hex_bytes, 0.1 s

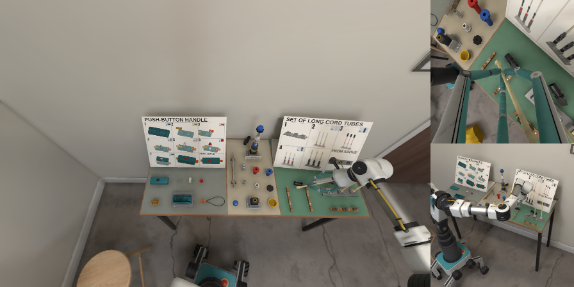R 458 918 340, -42 90 12, 90 40 15, 4, tips 0 -10 199, 6 6 198, -5 5 198. Base. Camera 1011, -1 84 54, 100 1 0

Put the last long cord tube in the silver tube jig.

7E38967AB73C7977EEFFF800800800800800800800800800800800800
